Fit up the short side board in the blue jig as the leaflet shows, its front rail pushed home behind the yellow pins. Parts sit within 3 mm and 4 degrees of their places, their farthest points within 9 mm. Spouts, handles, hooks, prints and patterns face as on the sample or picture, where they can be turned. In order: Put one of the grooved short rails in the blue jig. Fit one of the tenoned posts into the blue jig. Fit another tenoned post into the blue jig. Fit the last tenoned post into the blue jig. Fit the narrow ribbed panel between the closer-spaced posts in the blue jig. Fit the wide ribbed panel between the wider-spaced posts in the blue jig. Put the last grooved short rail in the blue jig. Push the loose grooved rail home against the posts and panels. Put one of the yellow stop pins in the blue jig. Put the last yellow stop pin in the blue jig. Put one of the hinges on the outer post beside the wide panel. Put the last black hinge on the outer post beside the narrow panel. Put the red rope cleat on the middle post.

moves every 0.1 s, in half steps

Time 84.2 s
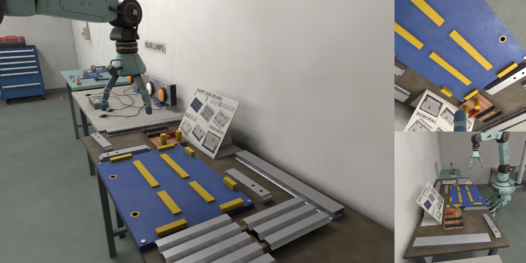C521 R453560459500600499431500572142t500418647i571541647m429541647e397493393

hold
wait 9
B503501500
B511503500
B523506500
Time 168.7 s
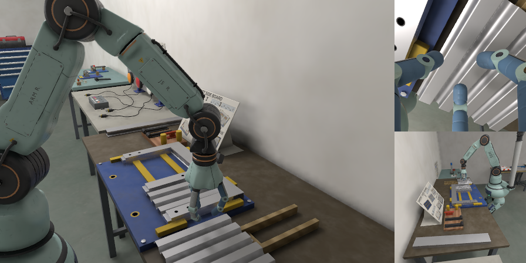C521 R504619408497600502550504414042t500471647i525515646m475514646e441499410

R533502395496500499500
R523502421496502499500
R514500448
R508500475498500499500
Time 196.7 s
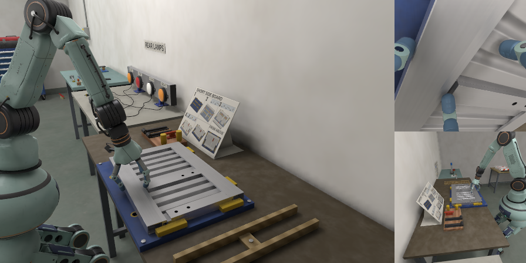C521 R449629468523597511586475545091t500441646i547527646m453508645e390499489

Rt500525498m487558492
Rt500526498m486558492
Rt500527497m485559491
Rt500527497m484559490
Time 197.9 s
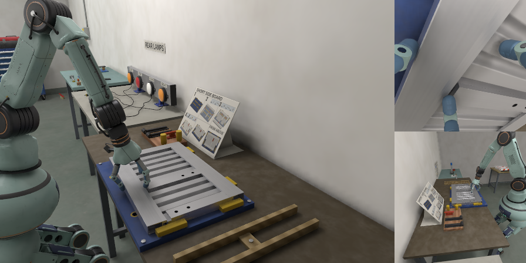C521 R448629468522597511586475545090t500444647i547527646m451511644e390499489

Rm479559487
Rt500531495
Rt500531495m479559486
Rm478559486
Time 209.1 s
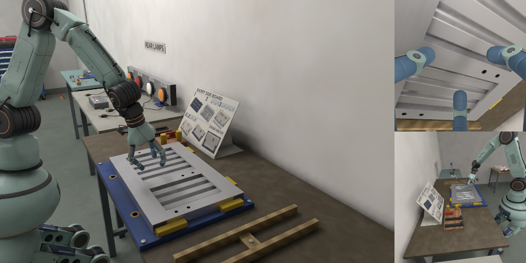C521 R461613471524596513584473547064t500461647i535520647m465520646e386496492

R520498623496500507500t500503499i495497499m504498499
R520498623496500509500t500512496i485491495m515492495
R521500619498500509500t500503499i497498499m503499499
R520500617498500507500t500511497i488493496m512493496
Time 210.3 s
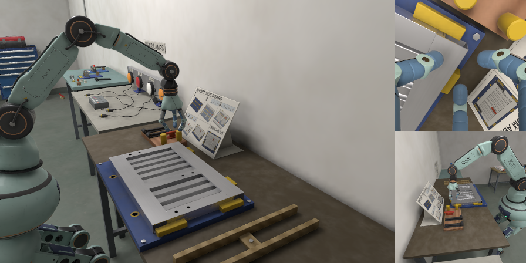C521 R475613552504600501588496548043t500471646i526515646m474515647e400512521

R516500600497500505500
R513500575499500504500
R509500545
R504500522501500502500
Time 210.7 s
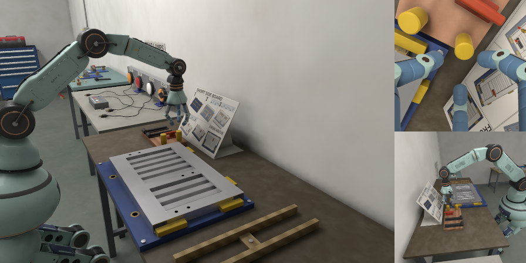C521 R478613569500600499588500548043t500471646i526515646m474515647e406522529

R500500506
hold
hold
R502518499
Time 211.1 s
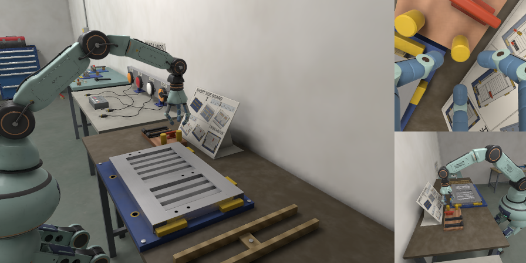C521 R478613570500600499588501548043t500471646i526515646m474515647e406523530

R502536499
R502542499
R499542498
R499540498
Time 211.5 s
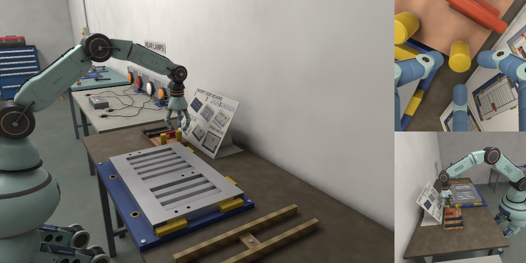C521 R478621570500600499588501548043t500471646i526515646m474515647e408526531

R500534500
R500518500
R500504500
hold
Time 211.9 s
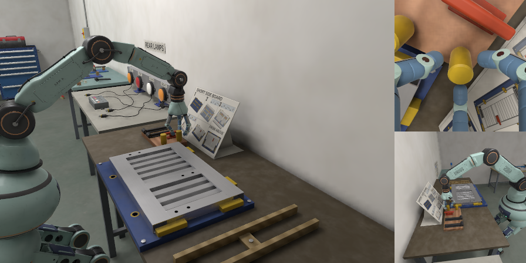C521 R478626570500600499588501548043t500471646i526515646m474515647e409527531

Rt500505500i495497500m505497500
Rt500511500i490494500m510494500
Rt500511500i490494500m511494500
Rt500501500i498499499m502498499
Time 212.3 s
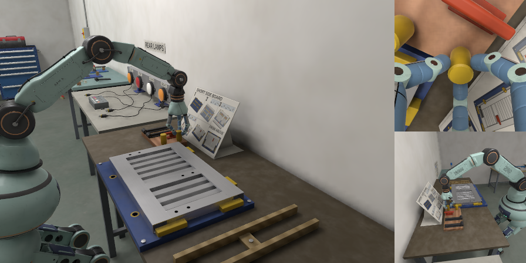C521 R478626570500600499588501548025t500480647i518510647m482510647e409527531

Rt500504498i494496497m507496497
Rt500509495i488493493m512493493
Rt500513495i484491492m516491492
hold
hold
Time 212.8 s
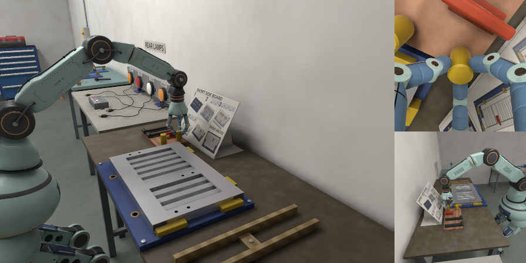C521 R478626570500600499588501548022t500481646i517510645m484510646e409527531

hold
R500484500
R500466500
R502454499
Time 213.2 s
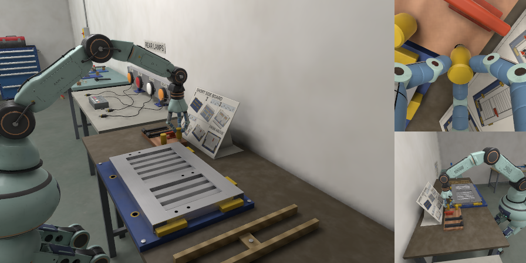C521 R478621570500600499588500548022t500481646i517510645m484510646e408526531

R499448496
R496434485
R490430465
R482446430
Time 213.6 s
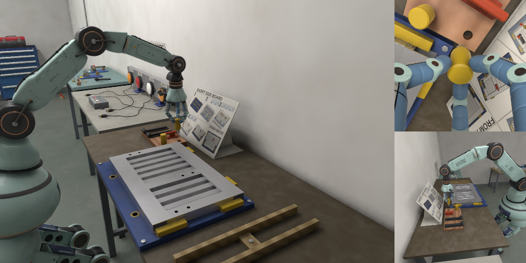C521 R477608564500600500588500548022t500481646i517510645m484510646e404519527

R474474401
R470490388
R469496384
R469496384
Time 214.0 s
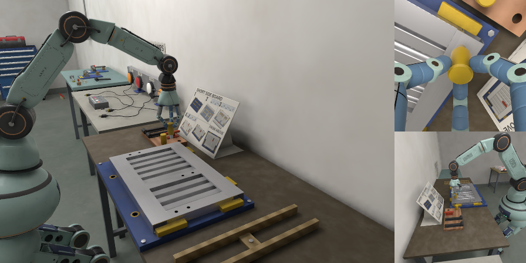C521 R470606540500600500588500548022t500481646i517510645m484510646e396507516

R467496384
R467496384
R469498384
R470498386
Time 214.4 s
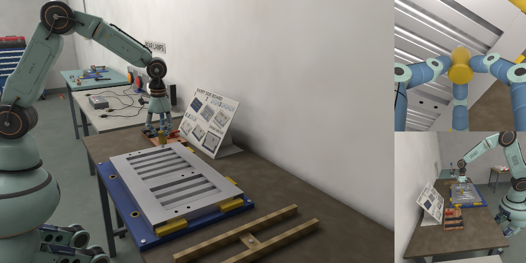C521 R463606515500600500588500548022t500481646i517510645m484510646e389500507

R470496386
R470496386
R469496384
R467498384
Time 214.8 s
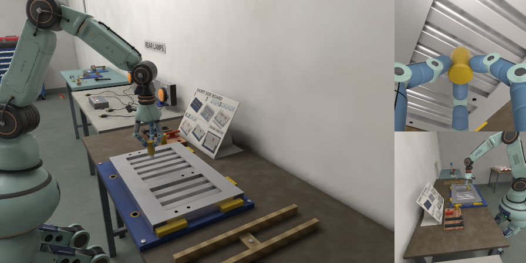C521 R457606493500600501588500548022t500481646i517510645m484510646e384496500

R468500386
R467502384
R469504384
R467506384
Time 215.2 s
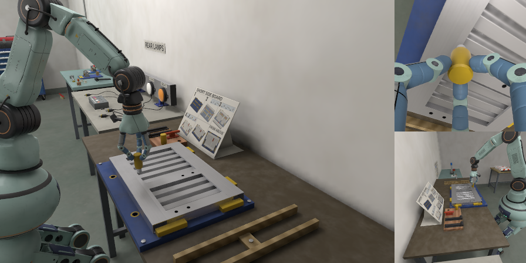C521 R449606466500600501588500548022t500481646i517510645m484509646e382495494

R468510386
R481514387
R495518387
R521524398
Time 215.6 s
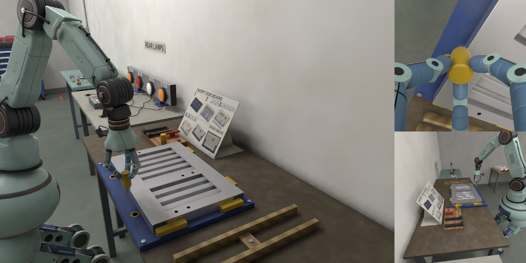C521 R445610442500600501588500548022t500481646i517510645m484509646e386497484

R540526420
R536528450
R520528476498500499500
R509516493
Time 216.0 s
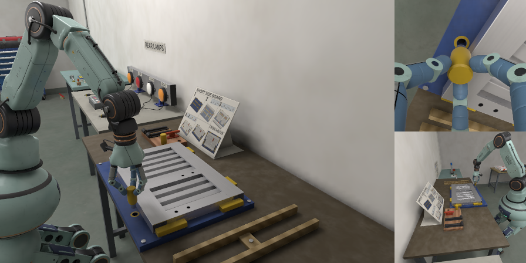C521 R451616432500600500588500548022t500481646i516510645m484509646e395503476

hold
hold
R500500500
hold
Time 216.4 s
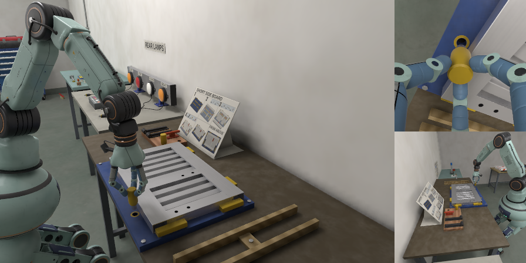C521 R451616432500600500588500548022t500481646i516510645m484509646e395503476

R501508502
R501516502498500501500
R502518501
R502516501
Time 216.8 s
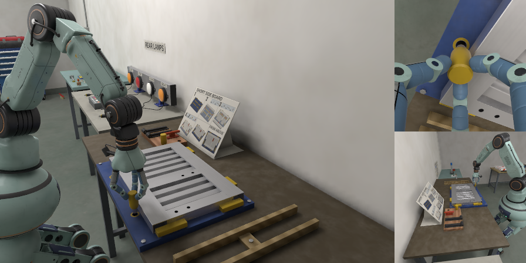C521 R452620432500600499588501548022t500481646i516510645m484509646e397504475

R502514499
R500514500
R500512500
R500514500
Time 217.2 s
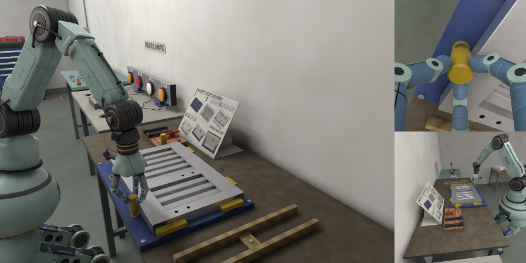C521 R452623432500600499588501548022t500481646i516510645m484509646e398505474

R500516500
R500518500
hold
R501502502
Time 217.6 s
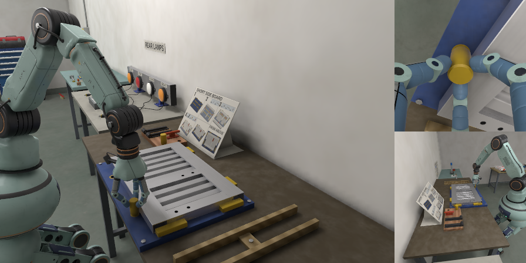C521 R452626432500600499588501548022t500481646i517510645m484509646e400507474

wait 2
Rt500514493i483489491m518490490
R500502500m517490490
Rt500505498i494496497m506497497
Rt500499500i501501500m499501500
Rt500496500i503502500m497502500
Rt500495500i504503500m496502500
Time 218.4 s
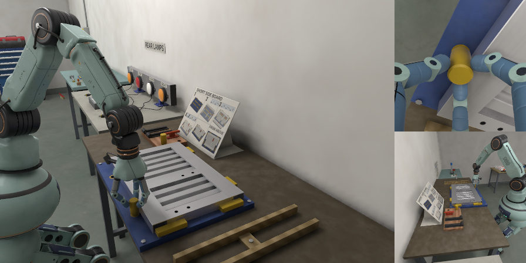C521 R452626432500600499588501548027t500478646i518511646m482511646e400507474

Rt500493500i506503500m494504500
Ri505502501m495503501
hold
R502496499t500499501
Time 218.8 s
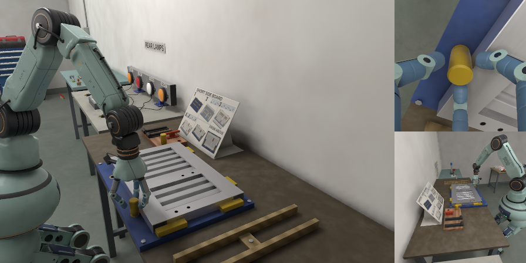C521 R452626432500600499588501548039t500472646i524513646m477514647e400507474

R502478499
R499460504
R501444525
R502442551t500498500i502501500m498501500
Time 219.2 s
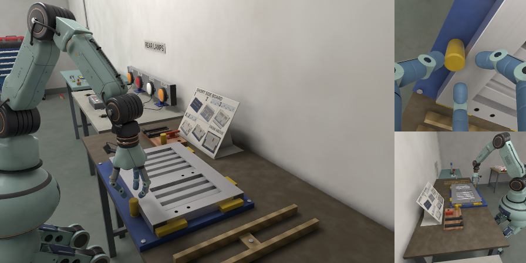C521 R452617436500600499588501548039t500472647i524513646m476514647e396503477

R505462584
R506486610
R508498623i501501500
R508500623
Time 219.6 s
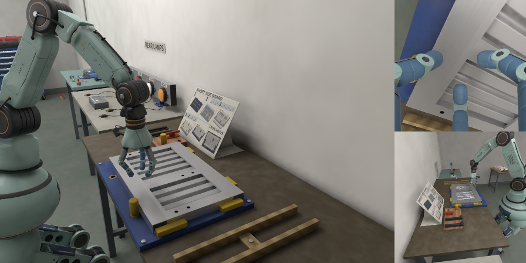C521 R454614456500600498588501548043t500470647i525514646m475515647e391499488

R508500623
R508498623
R507498621
R507500621
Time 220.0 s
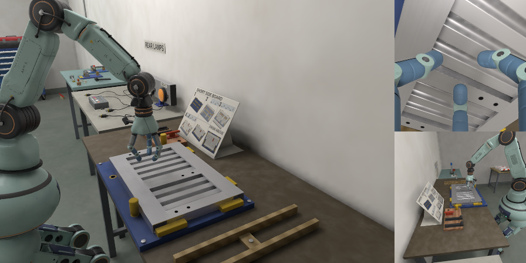C521 R456613486500600498588501548043t500470647i526515646m475515647e388498497

R508500624504498499500
R507500621
R507498621
R509498622
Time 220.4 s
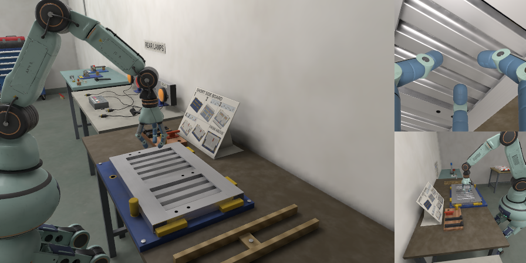C521 R457613509500600498587500549043t500470647i526515646m475515647e387498505

R508500624
R507500621
R507500621
R509500620
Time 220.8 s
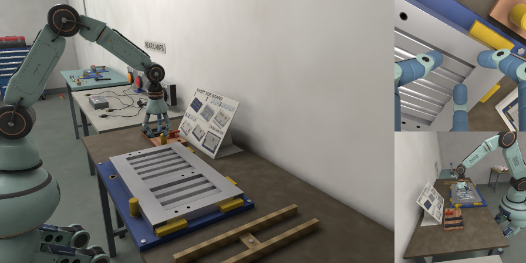C521 R459613539500600498587501549043t500470647i526515646m475515647e390502514

R509500612
R505500600502500501500
R505500576
R503500549
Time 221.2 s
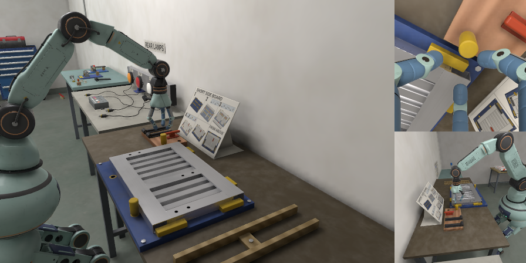C521 R461613558500600499587501549043t500470647i526515646m475515647e394508522

R502500522
hold
R500500500
hold
R500502500
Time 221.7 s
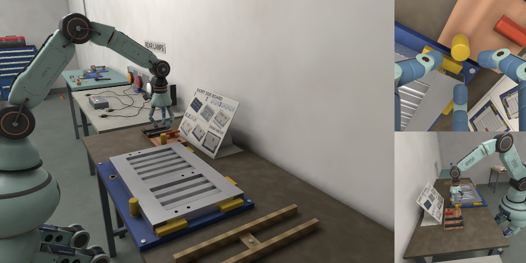C521 R461613560500600499587501549043t500470647i526515646m475515647e394509523

R500518500500498500500
R500534500
R500544500
R500542500502500499500
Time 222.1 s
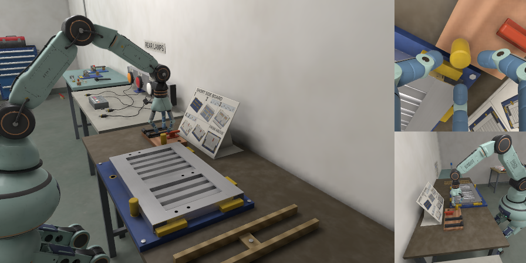C521 R461619560500600499587501550043t500470647i526515646m475515647e396511524

R500538500
R500532500
R500520500
hold
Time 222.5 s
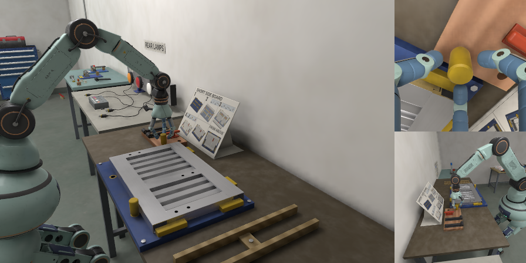C521 R461626560500600500587500550043t500470647i526515646m475515647e398513526

hold
Rt500507500i495497500m505497500
Rt500513500i490494500m511494500
Rt500513500i490494500m511494500
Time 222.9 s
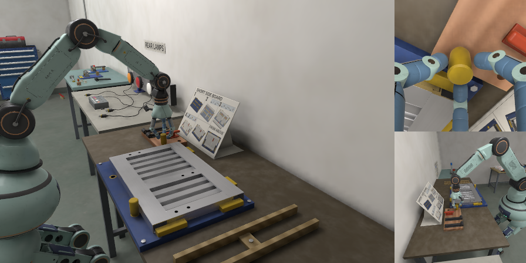C521 R461626560500600500587500550029t500479647i520512647m481512647e398513526

Rt500506500i494497500m505497500
Rt500502499i499499499
Rt500507497i493496497m507495496
Rt500512494i487492493m514491492
Rt500515493i483490491m518489490
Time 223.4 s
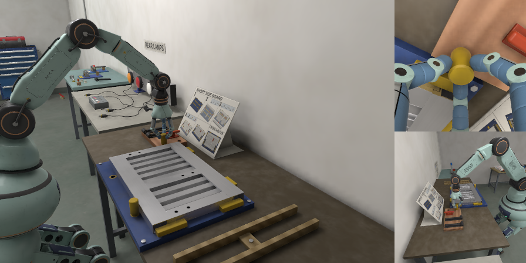C521 R461626560500600500587500550023t500481647i518510647m483510647e398513526

hold
hold
Rm516490491
hold
R500498500
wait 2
R500480500
R500464500
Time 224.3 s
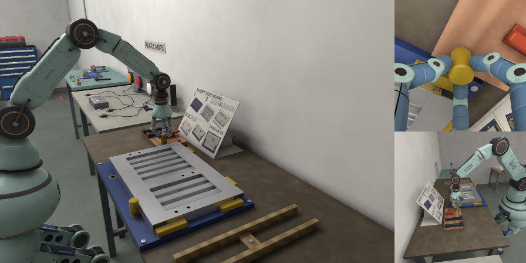C521 R461626560500600500587500550022t500482647i517510646m484510647e398513525

R500452500
R498446494
R483442476
R463444450
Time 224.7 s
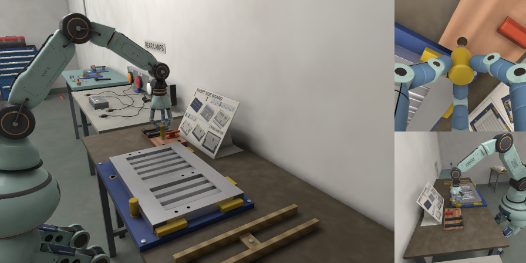C521 R460614558500600500587500550022t500482647i517510646m484510647e393507522

R446456426
R435468410
R433474401
R434476398
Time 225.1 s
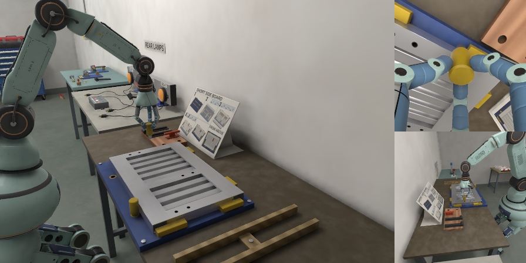C521 R446606540500600501587499550022t500482647i517510646m484510647e379496512

R438478397
R441478394
R447478392
R449480392
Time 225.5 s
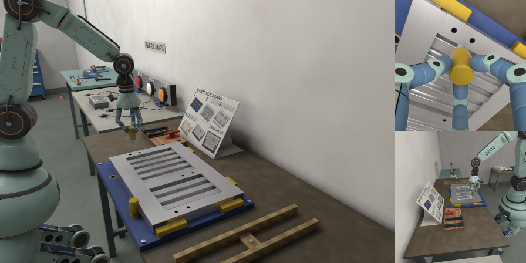C521 R433601517500600501587499550022t500482647i517510646m484510647e363489503

R450482389
R452488389
R457508400
R461532413i484489491m516491491
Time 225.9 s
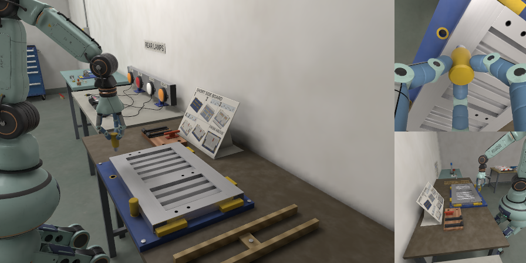C521 R423600495500600501587499550022t500482647i517510646m484510647e352487502

R477556448
R493572483498500499500
R500564500
R501546502
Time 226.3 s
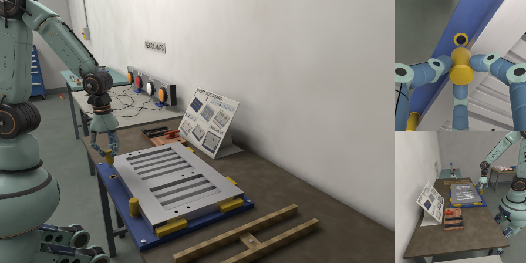C521 R420612488501600501587499549022t500482647i517510646m484510646e360488501

R500520500
hold
R500498500
hold
R500500500
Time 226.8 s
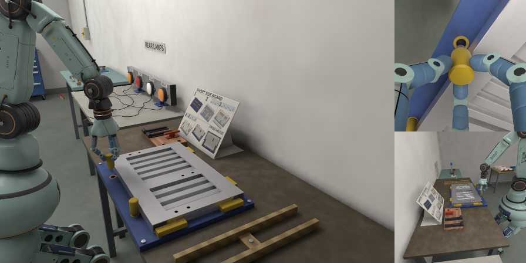C521 R420616488501600500587499550022t500482647i517510646m484510646e363489501

R500508500
R502518499501500502500
R502520499
R502518501
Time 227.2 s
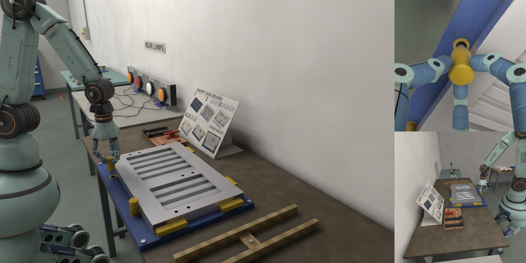C521 R420620488500600501587500550022t500482647i517510646m484510646e366490501

R501514502
R500512500
R502512499
R502514499
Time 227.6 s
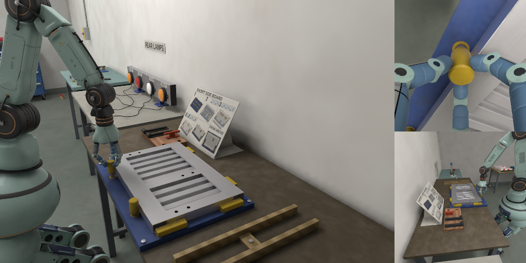C521 R420623488500600501587500550022t500482647i517510646m484510646e370490500

R500516500
R498516501
R500510500
R500504500
